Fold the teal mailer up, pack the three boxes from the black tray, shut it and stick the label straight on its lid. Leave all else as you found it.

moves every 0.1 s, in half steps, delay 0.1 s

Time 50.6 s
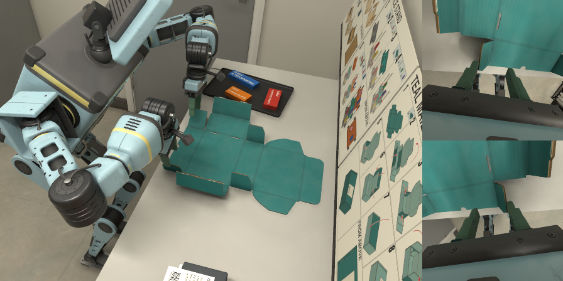C543 R478707451513596524475527407039e436660368 L495707505498596473471474408039e500661596

R512512545522498490500 L485516452474502503500
R513522548517498492500 L486526454480502504500
R511540541 L489542461490500505500
R511548533504500499500 L491548466
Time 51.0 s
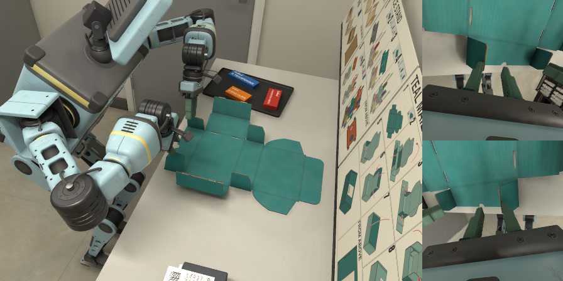C543 R481709460519591537478541411036e440665370 L492710495496591459470460414036e502666593

R504546520 L494546479
R502548509e505522504 L496548493e504520493
R501540502e501518498 L500538500
R501526498e499514498 L502524501
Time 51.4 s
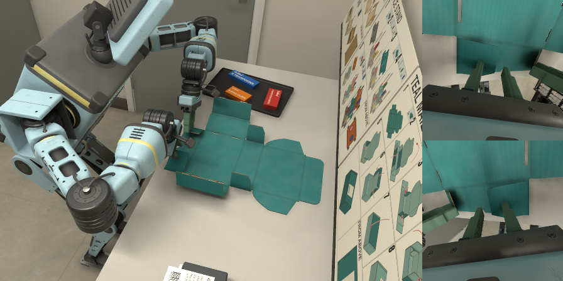C543 R482719464519590538478542412036e442670371 L491720491495591458470459414036e503671591

Re497502497 L501512502
R499504498
hold
hold
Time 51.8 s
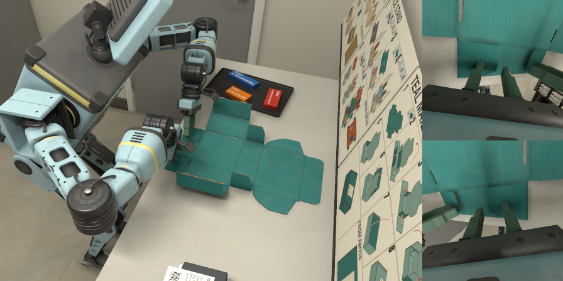C543 R482721464520590539478542412035e442670371 L491721491496590457470458414035e503671591

R499482489492502493500
R497464480482504484500
R497464476474506482500
R497480476471506485497
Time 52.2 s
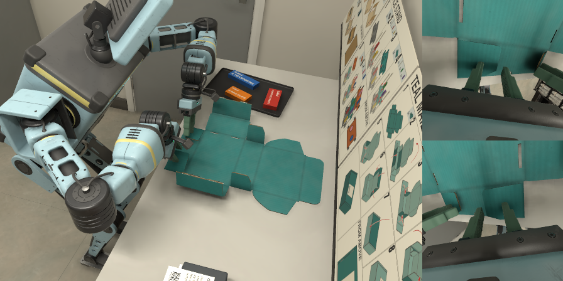C543 R481717461527591530480536409036e442664372 L491721491496590458470458414035e503671591

R497490476471508485500
R499496475473508486496
R500500473472510488500
R500502471472510488496
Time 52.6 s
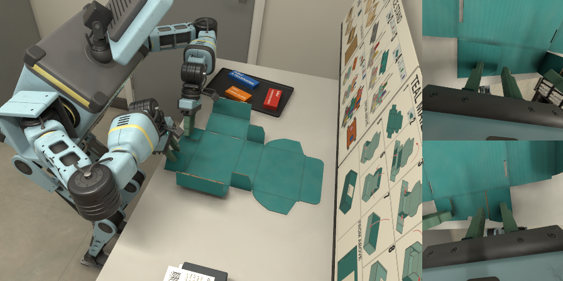C543 R481715455539592508477518404029e446658376 L491721491496590458470458414035e503671591

R500502471472510488500
R500502473474510490500e521472529
R501500484483506493500e514480523
R501498496492502498494e508494509
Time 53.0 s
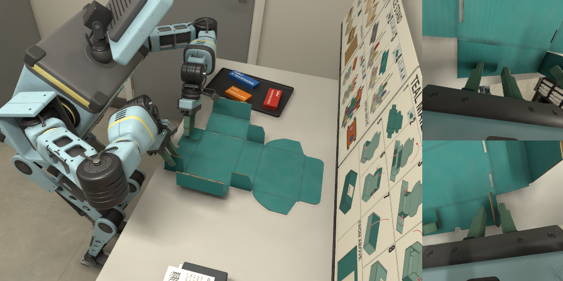C543 R481715449546588487471501404025e449654380 L491721491496590458470458414035e503671591

R500500500
R500502500500500500494
hold
R500500500500500500496
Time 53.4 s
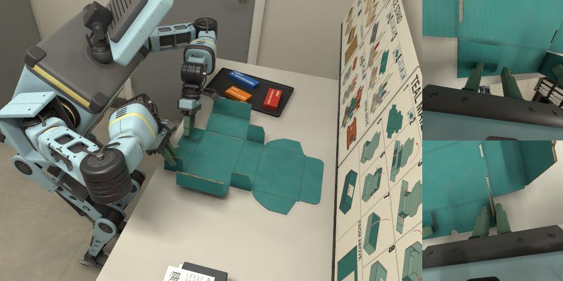C543 R481715449547587486471500404013e450654381 L491721491496590458470458414035e503672591

hold
R502500501500500500497
hold
R502500501502500501497 L501498502502502501503
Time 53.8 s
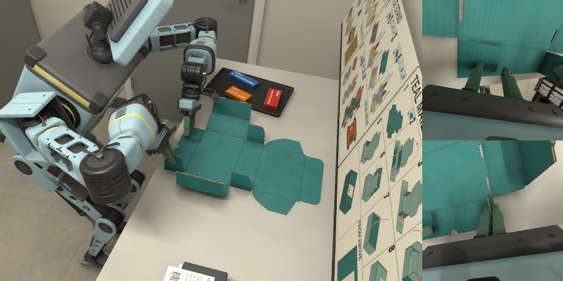C543 R481715449547587486471500404003e450654381 L491721491496590458470458414035e503672591

L511466514507506496500
L522432525517512492507
R498500499500500500504 L527418529522528488500
R500500500499500502500 L532424526526542483503e501440475
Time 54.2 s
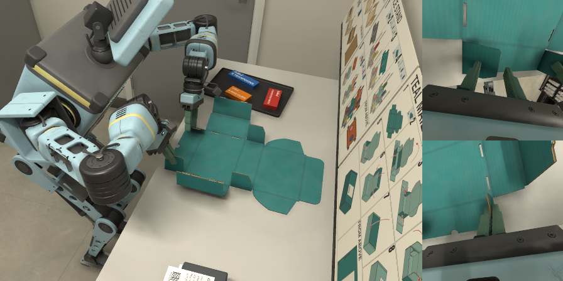C543 R481715449546587486471501404002e450654380 L494712495496594466463467413045e503664590

R507498498504500516500 L539446518526552476500e503448468
R512494495508500529500 L541466510523560473500e505466468
R514494494511500534500 L543482504521564473500e505478468
R516496496511500534500 L548488500517566470504e504482474
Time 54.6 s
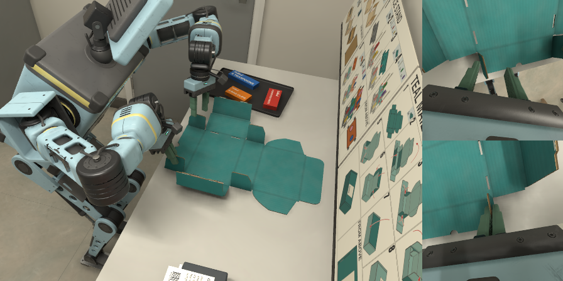C543 R482714448533594490471500404002e448654379 L502701498503598483426491433048e504655583

R514498496510500536500 L548492500517566470500
R516498496512500537500 L548490500517566470500
R516502496512500537500 L547492497517566470500
R516502494510500536500 L547492495517566470504
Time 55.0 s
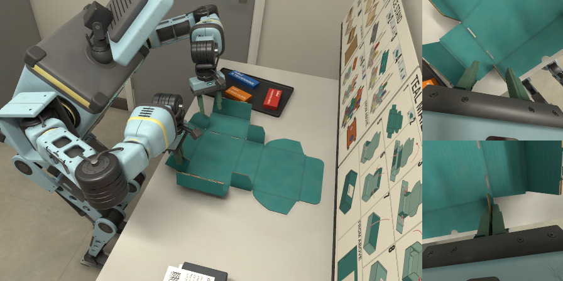C543 R486713447507600499471501404002e449657379 L513699498519598491404517478052e504654580

R516504494510500536500 L547490497517566470500e498490501
R514506496510500536500 L543490496514562473500e496490507
R514506496510500536500 L528494498510538482500
R514508496510500536500
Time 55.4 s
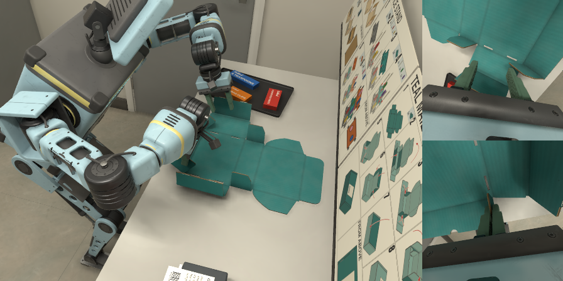C543 R489713447484598506471501404002e452660381 L522697498534594490409535522056e504652580

R514510494510500536500 L500500500501502498500
R514512496510500536500
R514512496508500536500
R514514496508500529500
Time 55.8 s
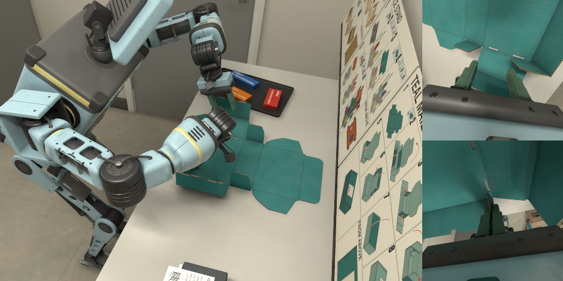C543 R492714445454587515471501404002e459667389 L523697498536593489412538528056e504652580

R516524494502500509500
R518532495495500488500e500500500
R521540494491500474500
R521546494490500470500 L502504499
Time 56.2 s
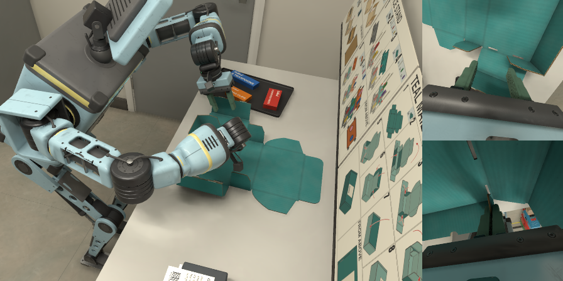C543 R496716444449585516471501404002e461667391 L522697498536593489412538528056e504652580

R518548495490502472504 L502520499
R514546496493502475504 L502536499
R507534498496500484500 L502528499
hold
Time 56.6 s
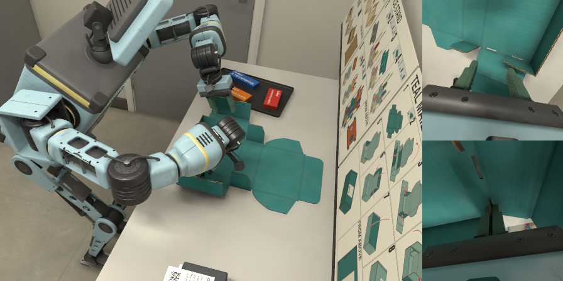C543 R499722443463592512471501404002e459667389 L523702498536593489412538528056e504655580

R498520499498500493504
L500500500
hold
hold
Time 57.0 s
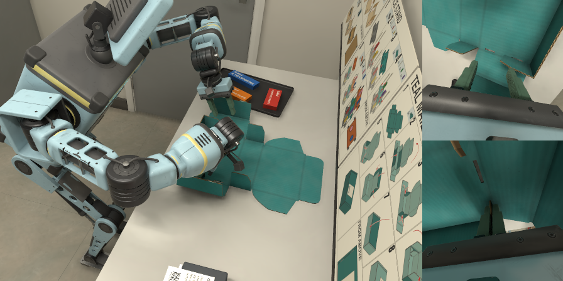C543 R500722443465593512471501404002e459668389 L523702498536593489412538528056e504655580

L494510492
R496514501 L488520484
R496510501 L491524487
R496506501 L497518497
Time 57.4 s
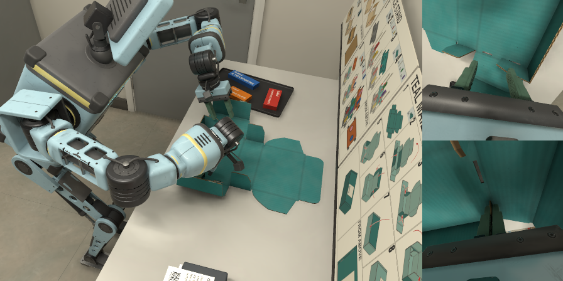C543 R500722443464593511471500404002e459667389 L521705495536592489412538528055e505656578

R498506499499500498500 L502516509
L504514516
L506514523e495504524
R500506500499500498518 L506514523e494500519
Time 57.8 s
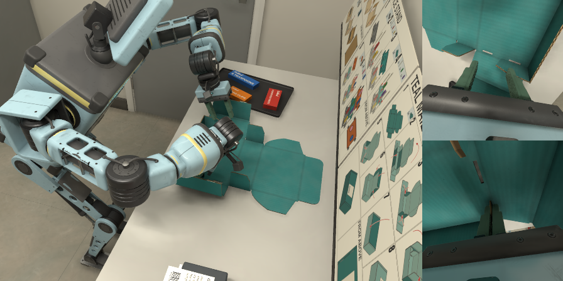C543 R499722443465593511471500404002e459667389 L522705497536592489412538527055e505657580

hold
L502514507
hold
R502492499499500498508
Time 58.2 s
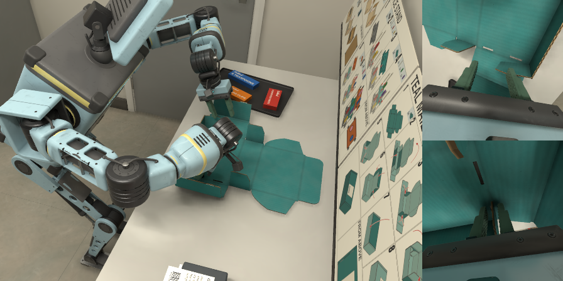C543 R499723443465593511471500404020e459668388 L522705499536593489412538527055e504656582

R516456494
R533420489500500500507
R550410486499500496500e511450526 L502514501
R566420482497498489505
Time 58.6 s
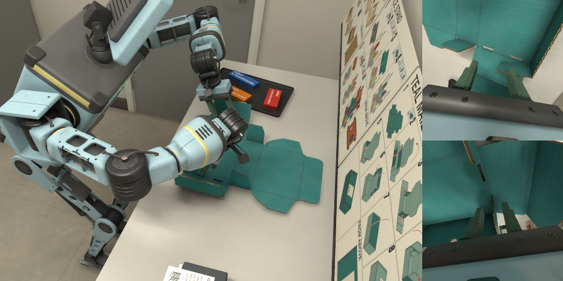C543 R504711442466594511471500404035e460664390 L522706499536593489412538528055e504656582

R584442477493500481500 L502514501
R597466475492500477500
R604498472492500477500
R600522473492500479500
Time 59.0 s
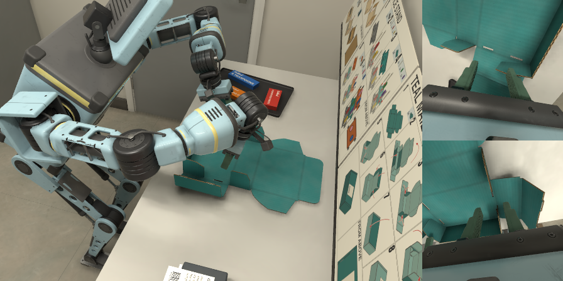C543 R526701436482598506471501404040e466656402 L522706499536593489412538528055e504656582

R561522483494500486500
R523510492
hold
hold
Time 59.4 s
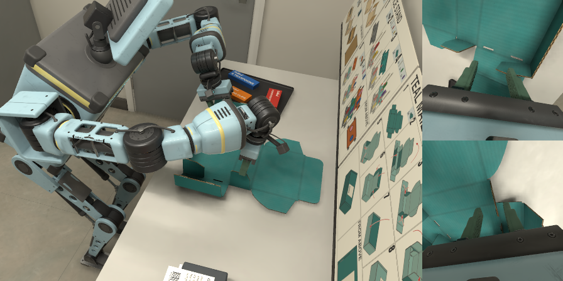C543 R534703433488599504471500404040e468657407 L523706499536593489412538528055e504656582

hold
hold
R502502501
R502504501
Re501494504
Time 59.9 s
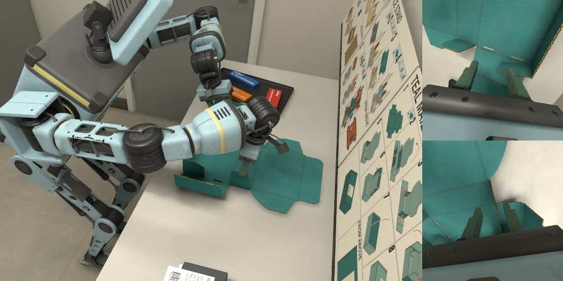C543 R534703433488599503471500404040e468657407 L523706499536593489412538528055e504656582

hold
hold
R502500501
R500510500500500500494
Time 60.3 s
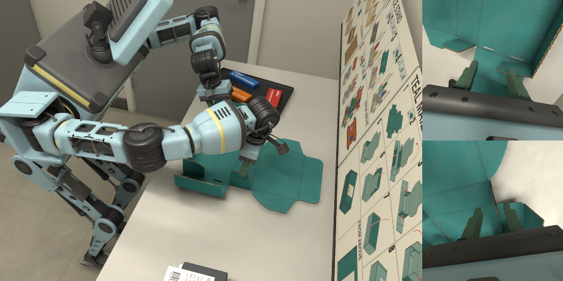C543 R534704433488599503471500404040e468657407 L523706499536593489412538528055e504656582

R500528500
R499542498500502500494
R499544498
R500534500e498510493
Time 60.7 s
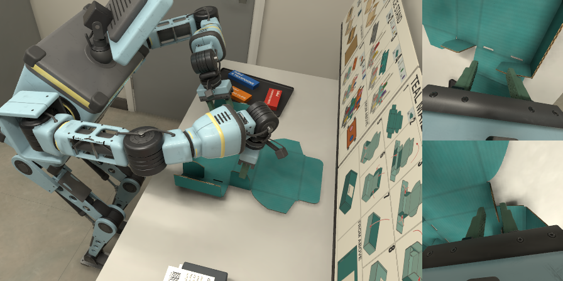C543 R534710433488599503470500405028e468661405 L523706499536593489412538528055e504656582

R500516500
hold
hold
R500500500500500500494
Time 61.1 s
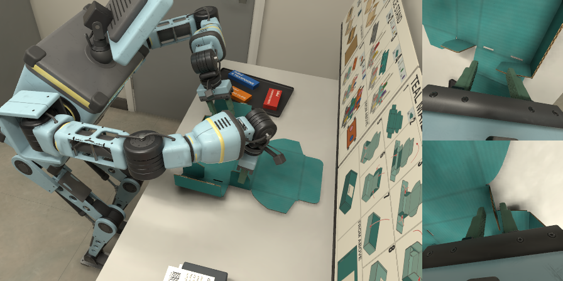C543 R533713433488599504470500405028e468661404 L523706499536593489412538528055e504656582

hold
R502502501500500500494
R502502499500500500494
R502502501500500500494
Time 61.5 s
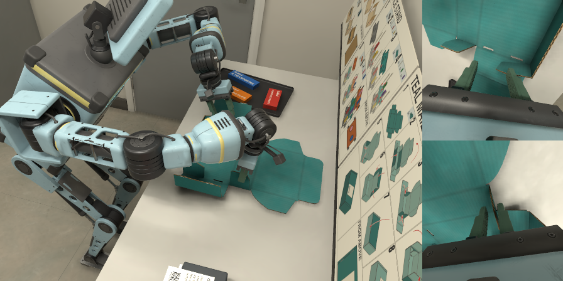C543 R533713433488599504470500405016e468661404 L523706499536593489412538528055e504656582

R500500500500500500494
R500500500500500500496
R500500500500500500497
R502500501
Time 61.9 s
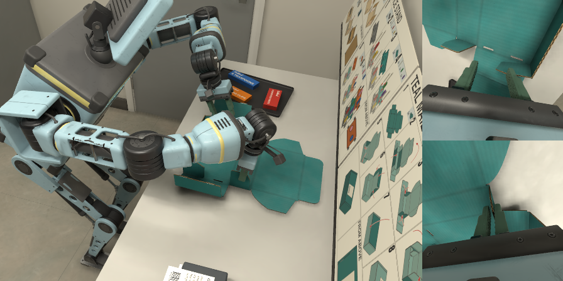C543 R533713433488599504470500405004e467661404 L523706499536593489412538528055e504656582

R502500501500500500497
hold
hold
R500500500501500498500
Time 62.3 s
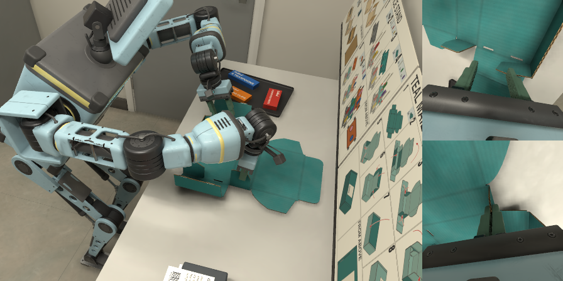C543 R533713433489599503470500405002e468661404 L523706499536593489412538528055e504656582

R495496503496500484500
R488490505490500470504
R482488505489500466500
R482490505491500466500
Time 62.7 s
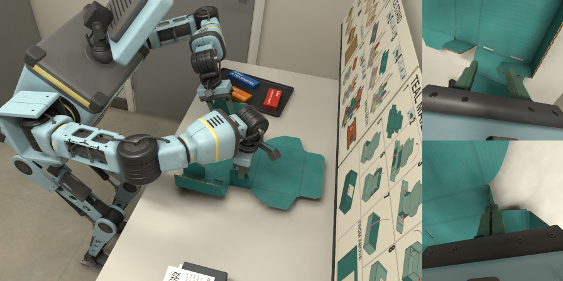C543 R531712434504600498470499405002e462658395 L523706499536593489412538528055e504656582

R484490506491500466500
R483492508490500464500e466480461
R481494507490500464500
R479496508489500466500
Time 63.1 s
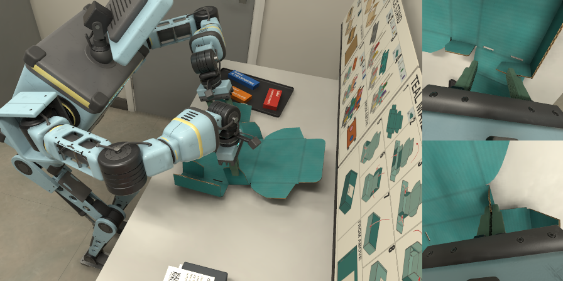C543 R527710435530595490470500405002e455654386 L523706499536593489412538528055e504656582

R481498509491498466500
R481500509492498464500
R481502509489498466500
R479504508491500468500
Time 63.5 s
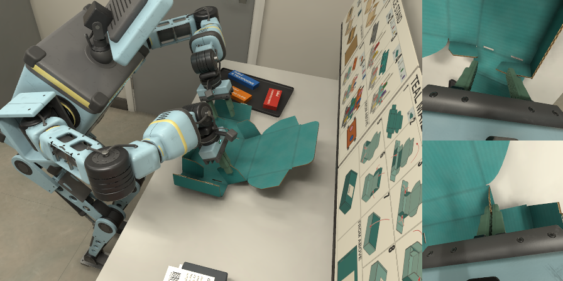C543 R523710436554582483470500405002e451654382 L523706499536593489412538528055e504656582

R479512508
R478520510502498501500e499504498
R478522512503496509500e500502500
R473528513502496513500e501506498
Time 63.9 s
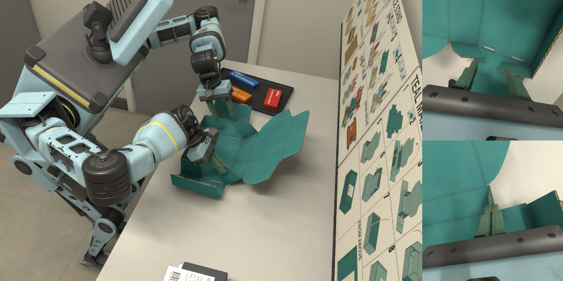C543 R519711437563575479469500405002e450655381 L522706500536593490412537528056e504656582

R473536513504496516500e501508498
R473544513505494518500
R474552511506494521504
R483552509506496521500 L503512497499500504500
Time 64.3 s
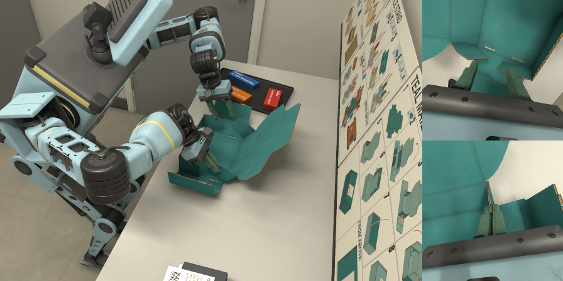C543 R513712439561577480469500405003e450655380 L522706500536593490412538528055e504657582

R485556508505496518500 L505516497504500516500
R490554505506496516500 L505518497507500527500
R498544501 L505520497509500532500
L506518500509500532500
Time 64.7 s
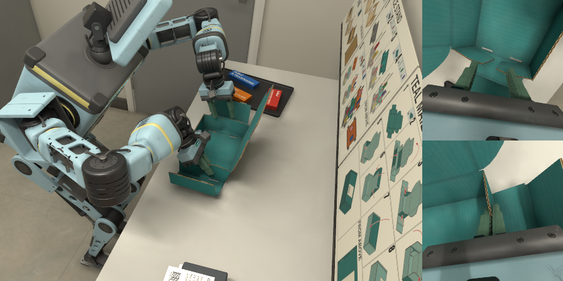C543 R510717441556581483470500405003e450657380 L522707499526596492408527529056e505657580

R505524497 L504518499509500532500e507508477
L504516499508500529500e507508475
L504512499506500516500e503504484
R505520497502500509517
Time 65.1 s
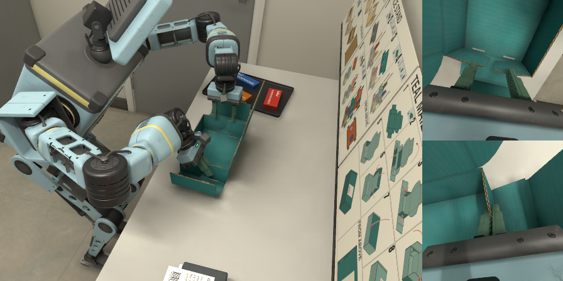C543 R509719441555582483471500404002e450657380 L523708499501600499405501530056e506659574

hold
hold
hold
R498494499501500502505
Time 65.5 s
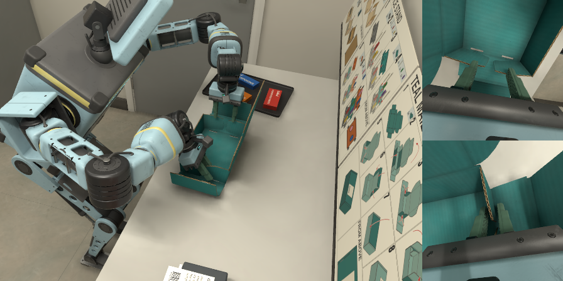C543 R510721441552584484471500404019e451658381 L523709499501600500405501530056e506659574

R484460504504500507500
R471424506506500514508
R466408496511498520500
R469412478517496522507e449466466
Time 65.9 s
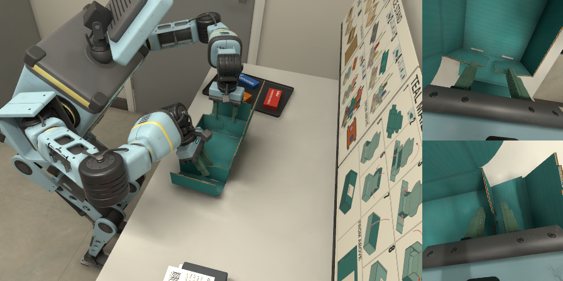C543 R505710441546588487471501404032e446652378 L523709499502600500405502530056e506659575

R475426451523494519500e429482450
R482446428529494515503
R487470411530498511500
R491490403529502507500
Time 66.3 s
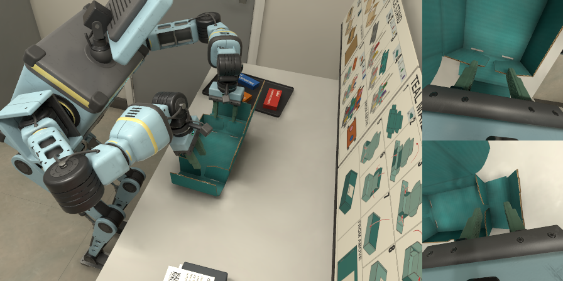C543 R500695429535593506473516405042e429653366 L523709499502600500405502530056e506659575

R496508415532502499500
R497524432533504489504
R498538449532506482500
R499548466531504480505
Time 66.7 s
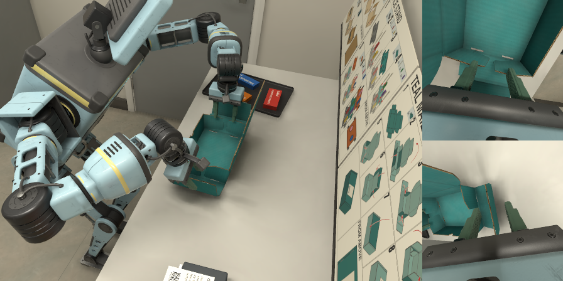C543 R499697414537589525472536411046e415661358 L523709499502600500405502530056e506658575

R503566484532502482500
R502576492531502486500
R503552497519502491500
hold
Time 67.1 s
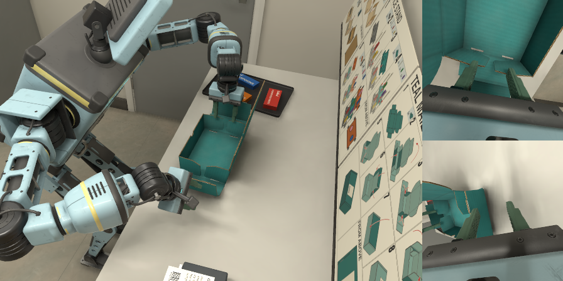C543 R498712409550574545476561425051e400672355 L523709499502600500405502530056e506659575

hold
hold
R501502498 L498514501
L494514505501500502494
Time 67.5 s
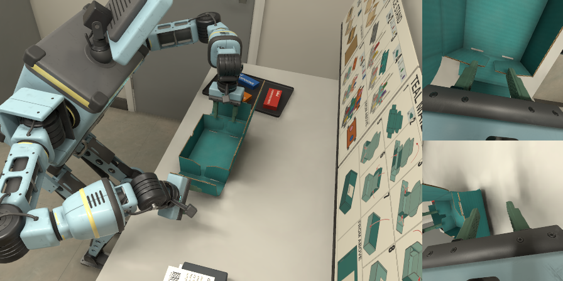C543 R498712409550573546477562425051e399673355 L523709499502600500405502530056e506658575

hold
L497512503501500502497
hold
L498510501
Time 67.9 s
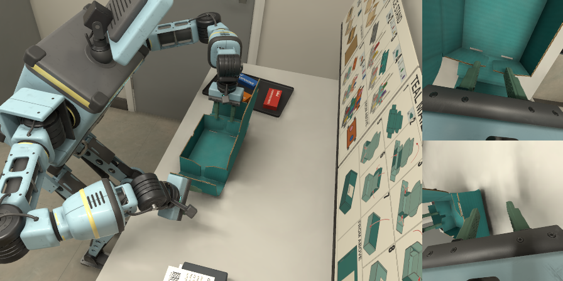C543 R498712409550573546477562425051e399673355 L522709499501600500405501530046e506659575

hold
hold
L495510503
L493510504499500502494
L493510504
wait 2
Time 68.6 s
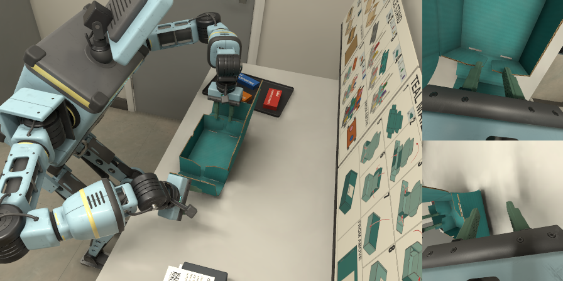C543 R498712409550573546477562425051e399673355 L522709500500600500404500530040e506659575

hold
hold
L498510501501500502500
L498512501503500505500
L496512501503500509500
